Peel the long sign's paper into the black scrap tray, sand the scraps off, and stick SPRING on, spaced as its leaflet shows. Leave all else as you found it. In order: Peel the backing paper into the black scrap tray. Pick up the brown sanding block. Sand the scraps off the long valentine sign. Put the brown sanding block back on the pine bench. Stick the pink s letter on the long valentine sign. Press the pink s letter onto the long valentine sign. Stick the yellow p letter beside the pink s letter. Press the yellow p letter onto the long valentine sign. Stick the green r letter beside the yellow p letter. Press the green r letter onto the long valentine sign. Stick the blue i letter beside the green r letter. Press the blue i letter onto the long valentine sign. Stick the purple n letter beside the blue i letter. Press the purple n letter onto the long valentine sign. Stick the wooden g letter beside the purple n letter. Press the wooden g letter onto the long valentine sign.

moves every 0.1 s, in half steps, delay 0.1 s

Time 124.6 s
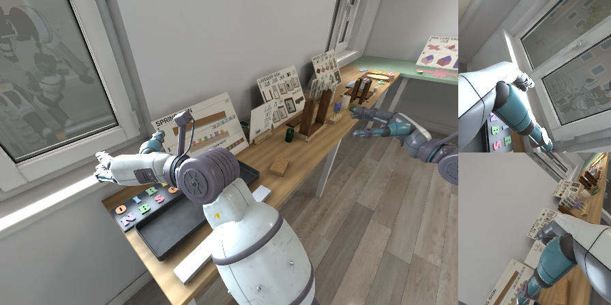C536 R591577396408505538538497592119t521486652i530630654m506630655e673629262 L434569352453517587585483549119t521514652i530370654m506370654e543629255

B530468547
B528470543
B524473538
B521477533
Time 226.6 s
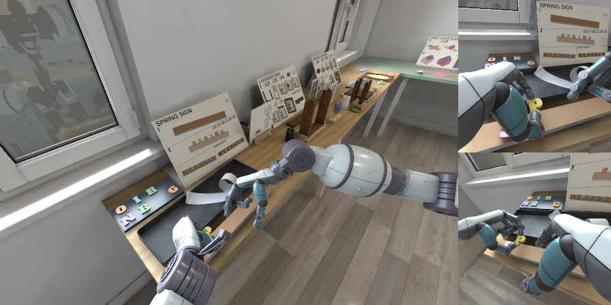C536 R504633348472573437417515554055t521506653i521609655m508555593e652614348 L479645338535582546574506433018t525469634i526418636m509444578e442603185

L499522502t499499498i501506497e503504499
Li501505498m500500501e502502501
Lm500500502
Lt499499499i501505498
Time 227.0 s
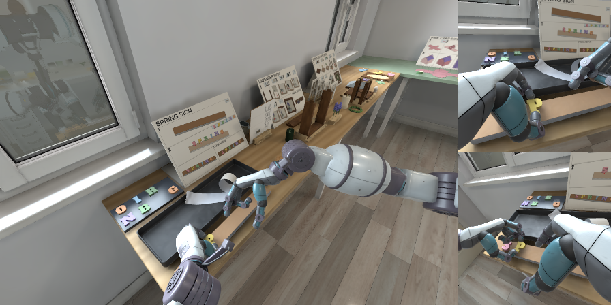C536 R504633348472573437417515554055t521506653i521609655m508555593e652614348 L479649338535582546574506433018t524470634i526419636m509444579e443603185

L501502498m500500502
hold
L500504500500498500500
L503508499502496501500
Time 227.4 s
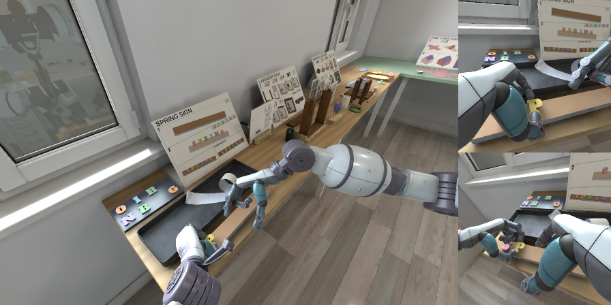C536 R504633348472573437417515554055t521506653i521609655m508555593e652614348 L479649338535582546574506433018t524470634i526419636m509444581e443603185

L504510498502494501500
L504510498
L500508500t500499499i500502499
L500506500t500499500i500501500
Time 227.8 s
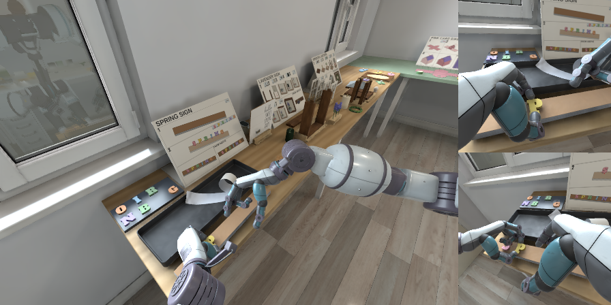C536 R504633348472573437417515554055t521506653i521609655m508555593e652614348 L479651338533582548576507435018t524470634i526419636m509444581e445606184

L500504500t500501500i500499500
Li500499500
Lt500502500i500498500
Lt500502500
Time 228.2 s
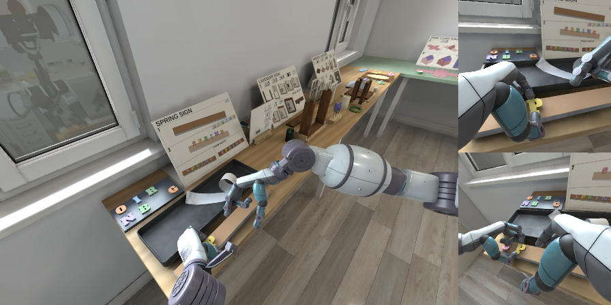C536 R504633348472573437417515554055t521506653i521609655m508555593e652614348 L479652338533582548576507435020t524471634i526418636m509444581e445606184

L500494500t500506501i500495500m500500501
L500478500t500504500i499494500m500501506
L489464509498502499500t500501499m500501508
L470458526t500498499m500501508e465472527
